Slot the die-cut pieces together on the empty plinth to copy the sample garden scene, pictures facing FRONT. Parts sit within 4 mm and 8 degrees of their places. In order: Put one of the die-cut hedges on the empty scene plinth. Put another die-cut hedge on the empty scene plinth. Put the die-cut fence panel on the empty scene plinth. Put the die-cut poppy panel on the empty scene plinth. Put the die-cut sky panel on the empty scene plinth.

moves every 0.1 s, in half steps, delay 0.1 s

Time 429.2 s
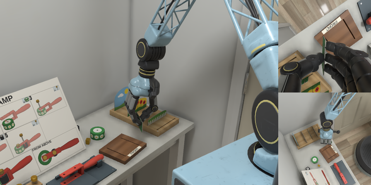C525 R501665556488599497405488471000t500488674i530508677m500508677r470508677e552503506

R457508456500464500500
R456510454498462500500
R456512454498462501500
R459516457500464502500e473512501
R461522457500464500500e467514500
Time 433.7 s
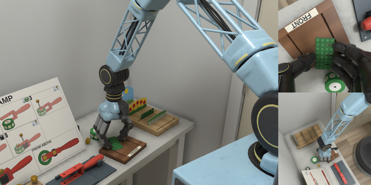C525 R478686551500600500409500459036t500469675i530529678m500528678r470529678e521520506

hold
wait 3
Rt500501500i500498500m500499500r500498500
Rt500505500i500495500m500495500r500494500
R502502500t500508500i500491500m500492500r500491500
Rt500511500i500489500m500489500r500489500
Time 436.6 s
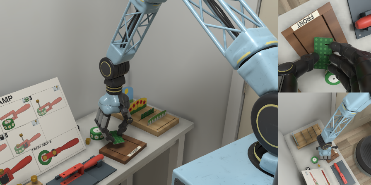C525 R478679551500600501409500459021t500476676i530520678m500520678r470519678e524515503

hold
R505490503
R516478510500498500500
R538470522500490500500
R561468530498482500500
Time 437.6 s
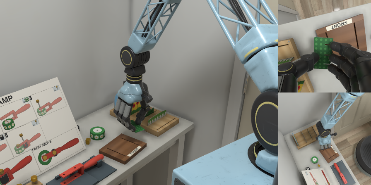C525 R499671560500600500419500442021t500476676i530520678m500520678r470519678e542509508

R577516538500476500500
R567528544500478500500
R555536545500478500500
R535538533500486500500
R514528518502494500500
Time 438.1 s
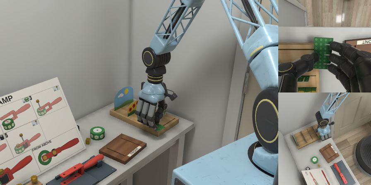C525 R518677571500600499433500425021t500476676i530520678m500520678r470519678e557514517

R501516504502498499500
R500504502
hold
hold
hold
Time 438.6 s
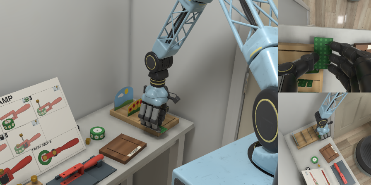C525 R520681573501600500436501423021t500476676i530520678m500520678r470519678e557517519

R500504500
R500510500
R500512500
R500510500
R500510500
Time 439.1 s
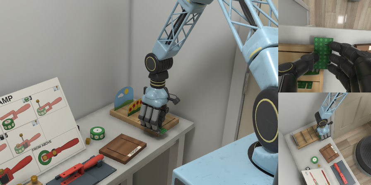C525 R520682573501600500436501424021t500476676i530520678m500520678r470519678e557518519

R500510500
R500510500
R500500500
hold
hold
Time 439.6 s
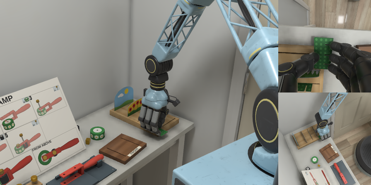C525 R520684573501600500436501424021t500476676i530520678m500520678r470520678e556520520

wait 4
Rt500503499i500499499m500499499r500498499
Rt500499500i500503500m500503500r500503500
Rt500494500i500508500m500508500r500508500
Rt500493500i500508500m500509500r500509500
Rt500493500i500506500
Rt500494500m500503500
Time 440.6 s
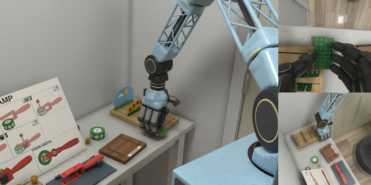C525 R520684573501600500436501424033t500471676i530527678m500527678r470527678e557520520

Rt500498500
Ri500501500r500501500
R500494498t500497500i500504500m500504500r500504500
R500486498t500494500i500508500m500508500r500508500
R500484500505500497500t500490500i500510500m500510500r500510500
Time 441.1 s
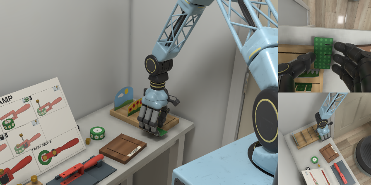C525 R520683573501600500436501424040t500467676i530530678m500531678r470531678e557519520

R502492500513500489500t500492500i500508500m500508500
R500498500518500484500
R500498500523498481500e410484457
R502496500523498481500
R502498499521500483500
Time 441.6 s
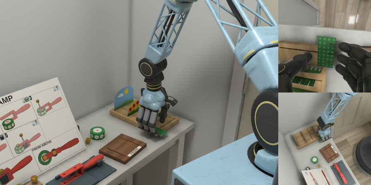C525 R521681574512598514437518424058t500458676i530540678m500540678r470539678e543515513

R500498500516500487500
hold
hold
hold
hold
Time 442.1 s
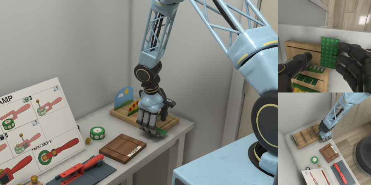C525 R522681574518596522439529426058t500458676i530540678m500540678r470540678e529514506

hold
R500502500
R498506500
R498508500
R500510500
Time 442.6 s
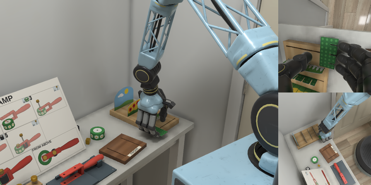C525 R521682574519596522439529426058t500458676i530540678m500540678r470540678e528515506

R500510500500502500500
R500510500
R500510500
R500510500
R498510500
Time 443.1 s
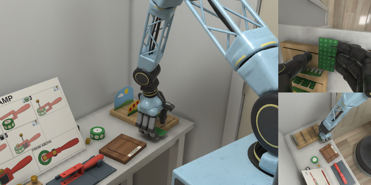C525 R521685574519596522438529427058t500458676i530540678m500540678r470540678e527517507

R498512500
R500510500500502498500
R500506500
R500502500500500500500
hold
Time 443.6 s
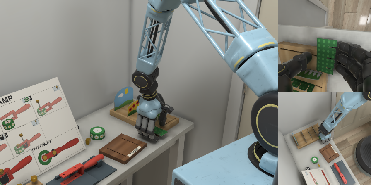C525 R521687574520595522438530428058t500458676i530540678m500540678r470540678e525519507

hold
R501498502
R505496505
R506498508
R504500507
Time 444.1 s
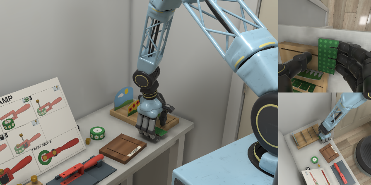C525 R521687575519596522438529427058t500458676i530540678m500540678r470540678e526519508

R503498503
R502494500
R500494500
R500494502
R501494502
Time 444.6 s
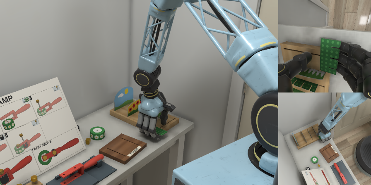C525 R522686575519596522438529427058t500458676i530540678m500540678r470540678e527519508

R501492502
R502492500
R501490502t500502500i500498500m500499500r500498500
R502490500r500499500
R500490500t500506499i500496499m500497500r500497500
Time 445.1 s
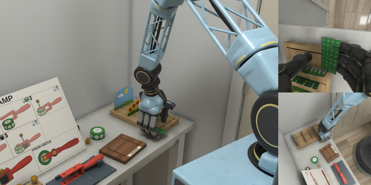C525 R522683576519596522438529427057t500459676i530539678m500540678r470539678e528517508

R500492500t500502500i500497500
R501492502t500504500i500496500m500495500r500495500
R501492502t500504500i500496500m500495500r500495500
R502490500500500502500i500495500m500495500r500495500
R502490500t500504500i500495500m500495500r500495500
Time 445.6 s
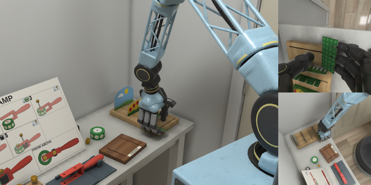C525 R522681576519596522438529427047t500464676i530534678m500534678r470534678e529516507

R503492503i500499500m500499500r500499500
R501494502498500500500t500509498i500496499m500496499r500496499
R501494502498500501500t500502500i500497500m500498500r500498500
R503492503t500504500i500495500m500496500r500496500
R503494503498500501500t500502501m500496500r500496500
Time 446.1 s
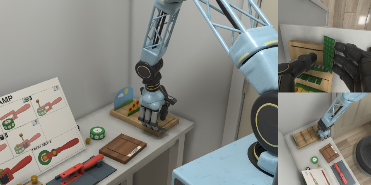C525 R523679577518596521438528427036t500470675i530529678m500530678r470529678e532514507

R503496505498500501500t500503501i500496500m500496500r500496500
R504496507498500501500t500504500i500496500m500496500r500496500
R505498505t500504500i500496500m500496500r500496500
R503498503498500501500t500504500i500496500m500496500r500496500
R503500503497500503500t500504500i500496500m500496500r500496500
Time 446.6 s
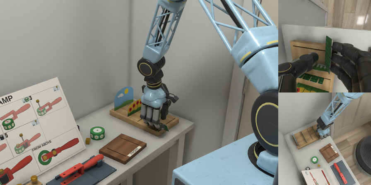C525 R524678578517597519437526426026t500474675i530523678m500524678r470523678e536513509

Rt500504500i500496500m500496500r500496500
R501500502t500504500i500496500m500496500r500496500
Rt500504500i500497500m500496500r500496500
R502500500t500504499m500499500r500498500
Rt500510497i500495499m500496499r500495499
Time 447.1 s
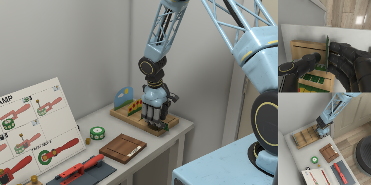C525 R524678579516597518437524426015t500480675i530518678m500518678r470518678e539514510

Rt500501500i500499500m500499500r500499500
Rt500503499i500498499m500498499r500498499
Rt500497502i500502501m500500501r500501501
Rt500498502i500500501r500500501
R498502500t500502501i500497501m500497501r500497501
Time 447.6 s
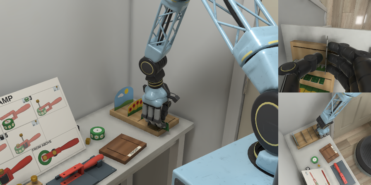C525 R525678579516597518437524426010t500483675i530516678m500517677r470516678e539514510

R497502497i500495500m500496500r500495500
R497502497t500505500i500494500m500495500r500495500
R499502498t500504500i500494500m500495500r500495500
R499502498t500504500i500495500m500495500r500495500
R499502496t500502500m500495500
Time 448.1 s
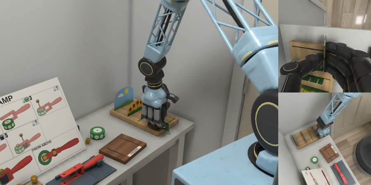C525 R524679578516597518437524426001t500486676i530510679m500511678r470511678e538514510

R499502498t500504498i500498499m500499499r500498499
Rt500512494i500494497m500496497r500495497
Rt500519490i500490495m500492495r500491495
R500498500498500501500t500519490i500490495m500491496r500490495
R502490499490500508500i500490495e545496517
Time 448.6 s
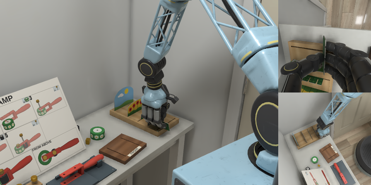C525 R524679578516597518437524426000t500489675i530508678m500509677r470509678e538514510

R506482501482500516500e580494526
R507476504476502523500e601498532
R505472503471500524500r500490496e605504533
R506472501471500524500e601510532
R503478503476500521500e592516529
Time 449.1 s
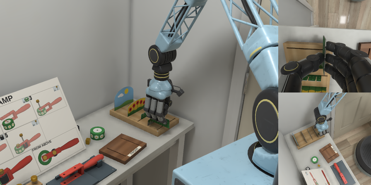C525 R524674577501600500435500424000t500489674i530508678m500509677r470509677e556513516

R503486503486500515500e559514519
Re527508509
R498498500498500501500
hold
hold
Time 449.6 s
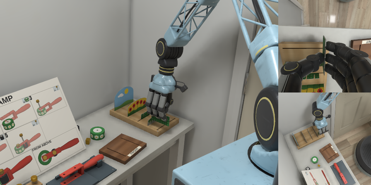C525 R525672577493599491435488425000t500489674i530508677m500509677r470509678e569515520

R495492495
R487482486
R468476471500498500500
R452476455500496500500
R436480443500496500500
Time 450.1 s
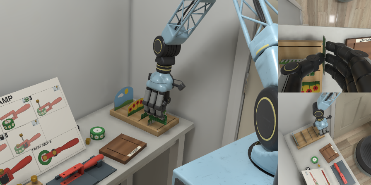C525 R520668573492599491436488424000t500489674i530508677m500509677r470509678e567513518

R430484435500496498500
R426490432500496498500
R426496432498496500500
R429504431498494500500
R428510433
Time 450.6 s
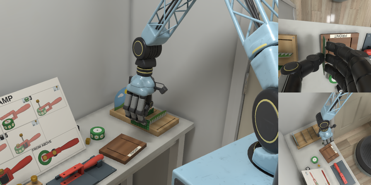C525 R501665556494599490439488422000t500489674i530508677m500509677r470509678e555507511

R426516432500496500500
R432526434500496500500
R442538444500496500500
R455544458500496500500
R473540475
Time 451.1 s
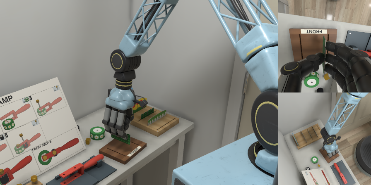C525 R483672540494599490442489419000t500489674i530508677m500509677r470509678e541508507

R490528489
R497514495500500502500
hold
hold
hold
R502502500
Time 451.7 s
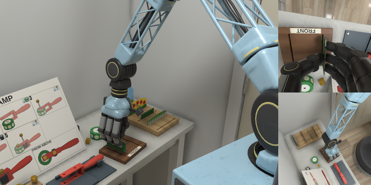C525 R481678537494599490443488419000t500489674i530508677m500509677r470509678e536512508

R502506500500500502500
R502508500
R500508500500500502500
R500510500500498502500
R500510500
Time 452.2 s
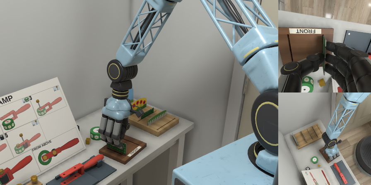C525 R481679537493599490443487419000t500489674i530508677m500509677r470509678e537513509

R500510500
R500510500t500517492m500492497r500489495
R500510500
R500510500
R500508500
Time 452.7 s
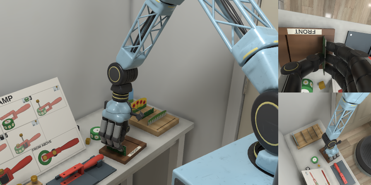C525 R481682537492599490444487418000t500489675i530508677m500509677r470509677e537516511

R500508500
R500506500
R500500500
hold
hold
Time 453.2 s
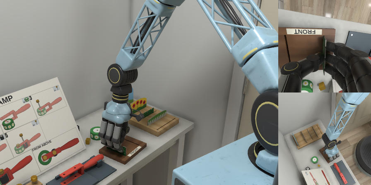C525 R481683537492599490443487419000t500489675i530508677m500509677r470509677e536516511

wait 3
Rt500514494i500492497m500494498r500491496
Rt500505498i500497499m500498499r500497499
Rt500499500i500501500m500501500r500501500
hold
Rt500499500i500501500m500501500r500501500
hold
Rt500498500i500502500m500503500r500503500
Rt500496500i500504500m500504500r500504500
Rt500496500m500503500
Ri500504500m500503500r500503500
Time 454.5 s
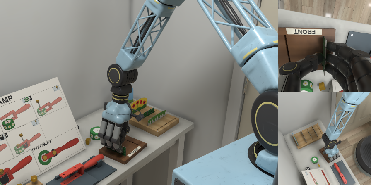C525 R481683537492599490444487418003t500485675i530511678m500512677r470513678e536517511

R500498500i500503500r500502500
R500488500i500503500m500502500r500502500
R502474500500502500500t500499500
R503456503500508500500t500499501m500501501
R504446507500516500500
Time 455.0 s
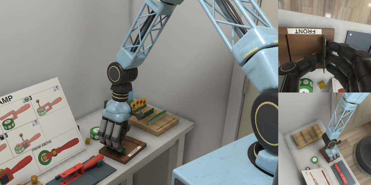C525 R481681537492599490443487419010t500483675i530516678m500516677r470516678e537515510

R509448521498526500500
R516456535498532500500
R523468549500536500500
R526480554500538500500
R525488556500536500500
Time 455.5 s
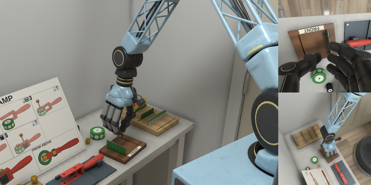C525 R484668544490599492425487435011t500482676i530517678m500516678r470516678e542506506

R525492558500536500500
R527496556500536500500
R527498556500536500500
R527502556500536500500
R527502558500538500500
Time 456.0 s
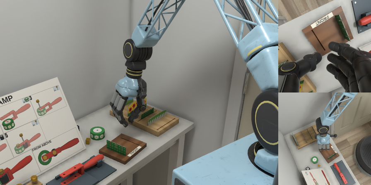C525 R491666560488599495408487464011t500482676i530517678m500516678r470516678e545507508

R527504558500538498500
R527504558502536499500
R527506556502536499500
R527506556500536500500
R527508556500536500500
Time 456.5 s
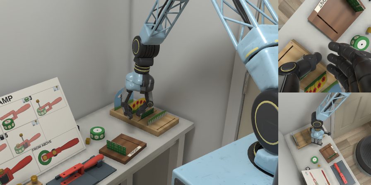C525 R499667575487599500401487498011t500482676i530517678m500516678r470516678e545511511

R527508556500536500500
R525508556502536500500
R527510556502536499500
R525512556500536498500e481526512
R525514556500536500500e483528512
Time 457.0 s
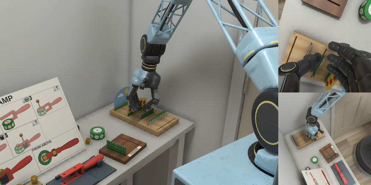C525 R506670590488599504406487531011t500482676i530517678m500516678r470516678e545517515

R526518554500538500500e486532515
R526522552502536499500e490534516
R517524537502528499500e488530514
R509524521502520500500
R504514509500512500500
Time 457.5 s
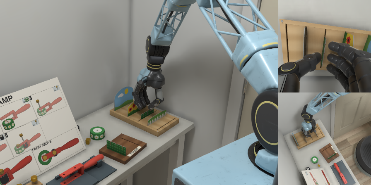C525 R513675604490599507420488559011t500482676i530517678m500516678r470516678e541526519

hold
R500500500
hold
hold
R499508498502500500500
